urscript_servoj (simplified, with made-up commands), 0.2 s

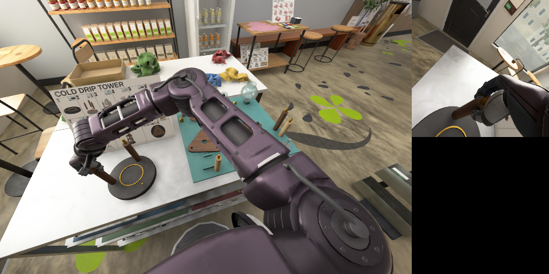R joints 95 0 -107 85 77 -41 33, 470 202 956, -1 -1 -100, 47 88 -1, 18, tips 10 24 104, 20 54 105, 5 54 104, -8 33 51, -18 33 46. Torso joints 677. Base. Head -28 52. Camera 120 -36 1391, 55 -29 -78, -46 -89 0
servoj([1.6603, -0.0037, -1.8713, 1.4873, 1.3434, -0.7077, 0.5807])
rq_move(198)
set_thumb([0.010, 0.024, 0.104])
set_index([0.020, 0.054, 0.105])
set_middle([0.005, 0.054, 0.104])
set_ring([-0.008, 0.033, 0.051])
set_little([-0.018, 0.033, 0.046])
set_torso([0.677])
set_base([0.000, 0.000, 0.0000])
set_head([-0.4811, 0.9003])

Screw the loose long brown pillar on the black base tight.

servoj([1.6876, -0.0744, -1.8853, 1.5614, 1.0521, -0.9618, 1.2603])
rq_move(246)
set_thumb([0.015, 0.037, 0.100])
set_index([0.019, 0.046, 0.103])
set_middle([0.005, 0.049, 0.102])
set_ring([-0.008, 0.034, 0.050])
set_little([-0.017, 0.033, 0.045])
set_base([0.000, 0.000, 0.0001])
